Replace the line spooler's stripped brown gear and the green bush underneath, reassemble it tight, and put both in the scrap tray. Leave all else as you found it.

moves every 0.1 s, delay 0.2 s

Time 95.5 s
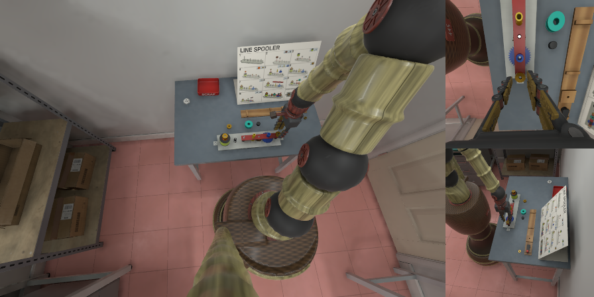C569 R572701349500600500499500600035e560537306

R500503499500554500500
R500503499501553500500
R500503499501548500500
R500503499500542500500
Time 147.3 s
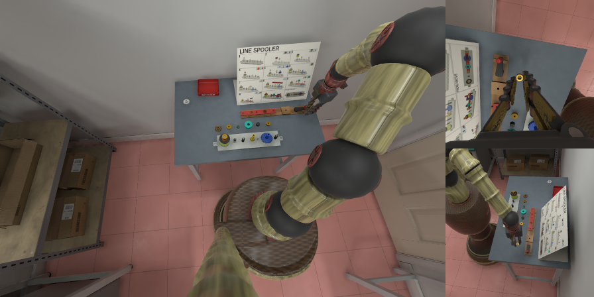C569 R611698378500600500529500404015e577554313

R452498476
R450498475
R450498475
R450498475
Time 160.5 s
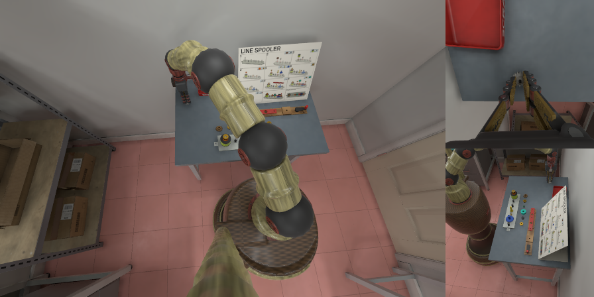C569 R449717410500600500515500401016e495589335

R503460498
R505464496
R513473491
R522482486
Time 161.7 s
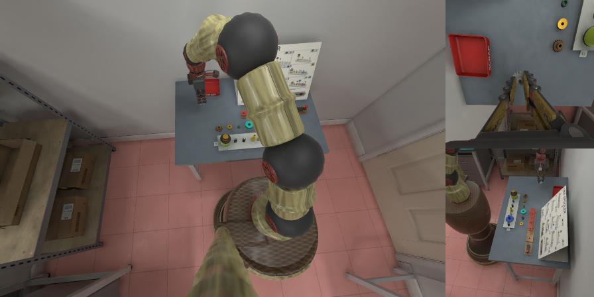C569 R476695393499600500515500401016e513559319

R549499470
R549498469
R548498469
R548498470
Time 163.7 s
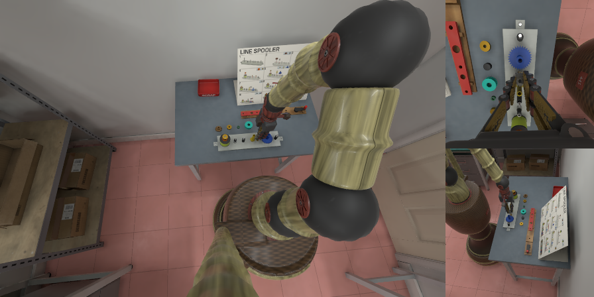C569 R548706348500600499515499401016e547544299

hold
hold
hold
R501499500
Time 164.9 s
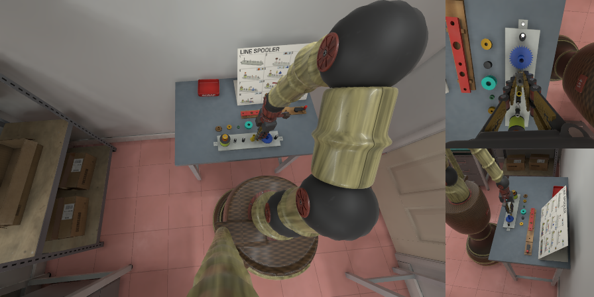C569 R548706348500600499522499402016e547544300

R501502499
R501502499
R501502499
R501501499
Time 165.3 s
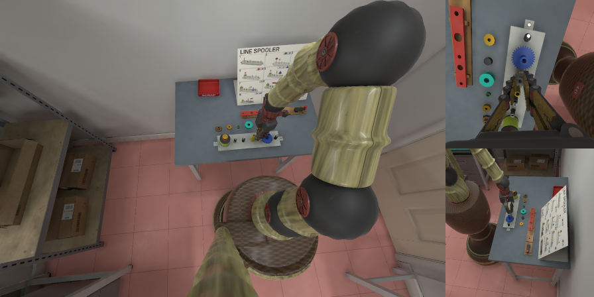C569 R548707348500600499531499405016e547545300

R500501499
R500502499
R501504499
R501504499
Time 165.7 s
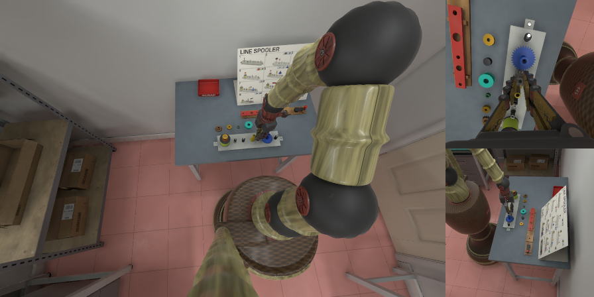C569 R548708348500600499531499405016e547546301

R500504499
R500504499
R501503499
R501501499
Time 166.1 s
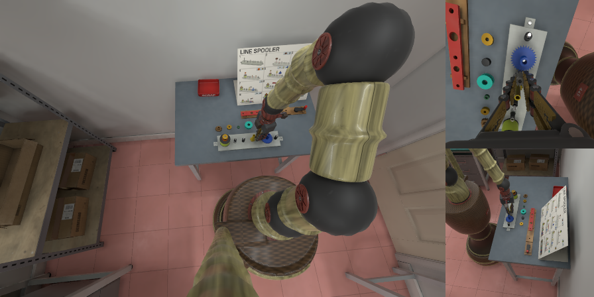C569 R548711348500600499531499405016e547547303

R501501499
R500501499
R500501499
R501502499
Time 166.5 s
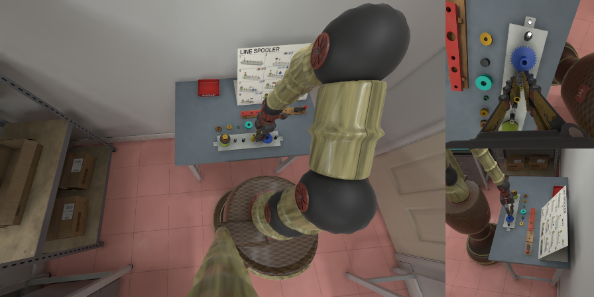C569 R548712348500600499531499405016e547548304

R501503499
R500503499
hold
R501499499
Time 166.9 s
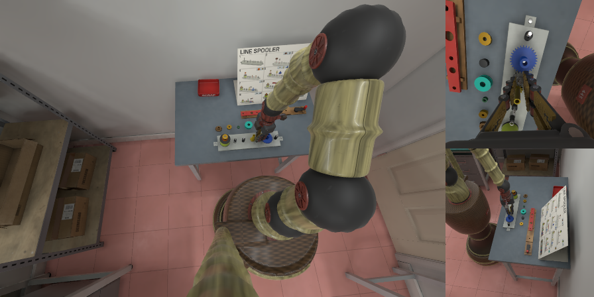C569 R548714348500600499531499405016e547549306

hold
hold
hold
hold
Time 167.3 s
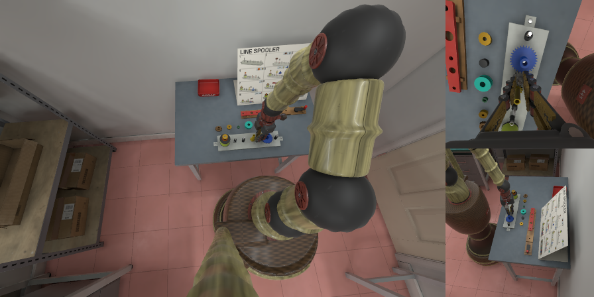C569 R548714348500600499531499405016e547549306

hold
R500499499500500500511
hold
hold
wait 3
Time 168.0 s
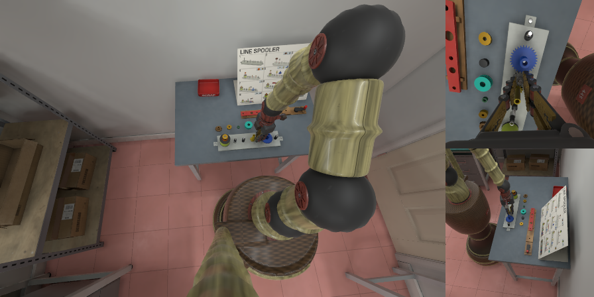C569 R548714348500600499531499405016e547549306

R501498500
hold
R501496499
R501491499
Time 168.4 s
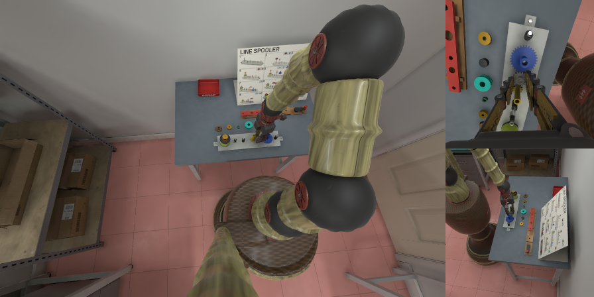C569 R548714348500600499531499405027e547549306

R501484499501500500513
R500475500
R501470502500501500500
R501471508500502500500
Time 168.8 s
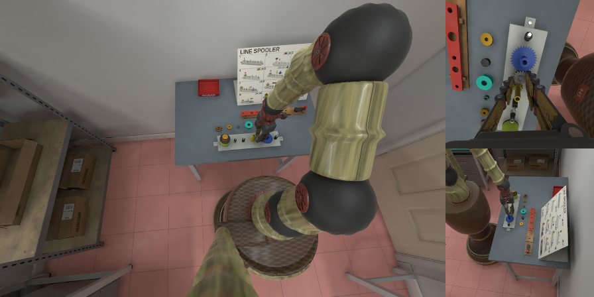C569 R548710348500600500531500405027e547547302

R502478517499502500500
R503488525499503501500
R504495533500504501500
R505498541500505500500
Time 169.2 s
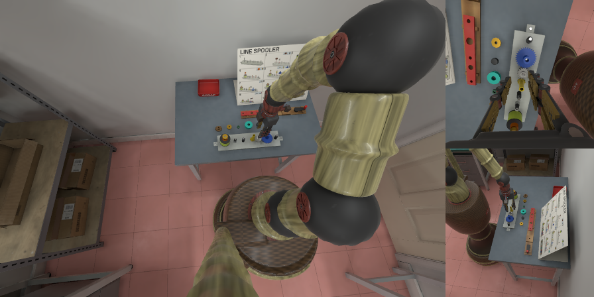C569 R548699352500600500529500404040e547541297

R505498546500506500500
R505499546500506500500
R504499542501506500500
R504499537501505500500
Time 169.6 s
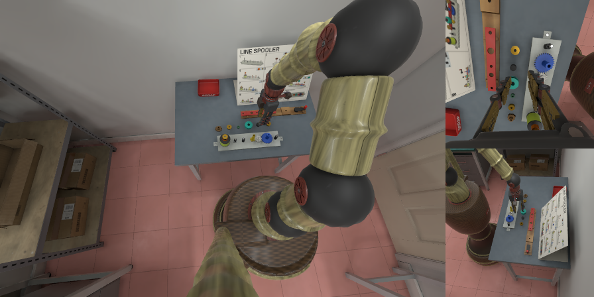C569 R550698369500600499522499402040e548546306

R504503530501504500500
R503512523501503500500
R502519516501503500500
R501522508501503500500
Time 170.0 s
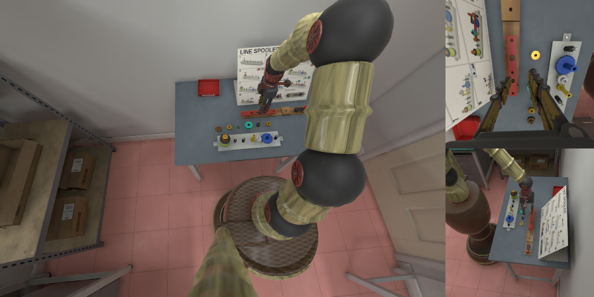C569 R552699385500600498514499401040e549552316

R501520502
R501514498501501500500
R501507498
hold
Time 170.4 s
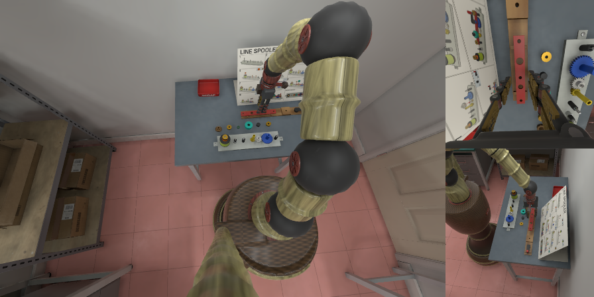C569 R552709390500600498511499401040e549558323

hold
hold
R500503499
R500508499
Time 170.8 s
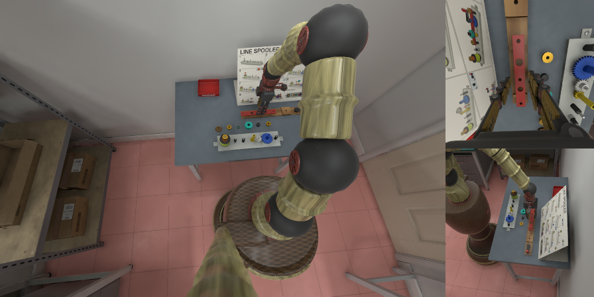C569 R552711390500600499510499400040e549559324

R500513499
R501515500
R501512500
R500507499
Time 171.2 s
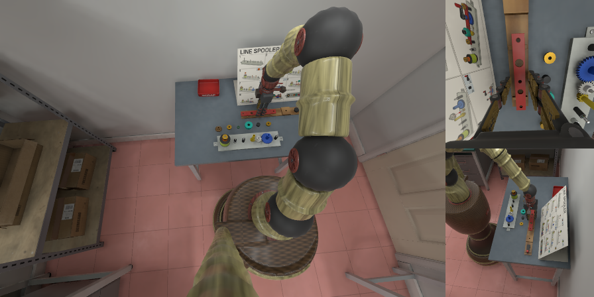C569 R552715390500600499510499401040e549562326

hold
hold
R501498499
R501499499500500500479
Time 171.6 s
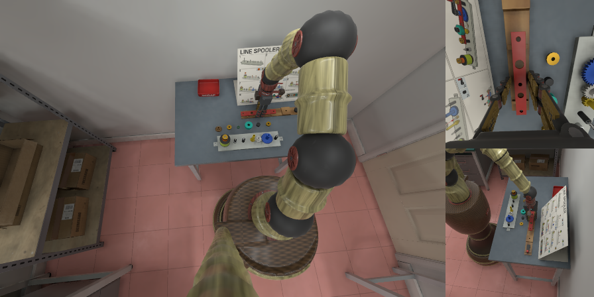C569 R552719390500600499510499400040e549564328

hold
hold
hold
hold
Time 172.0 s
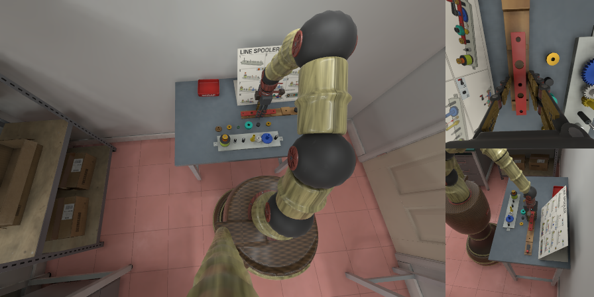C569 R552719390500600499510499400039e549564328

hold
hold
hold
hold
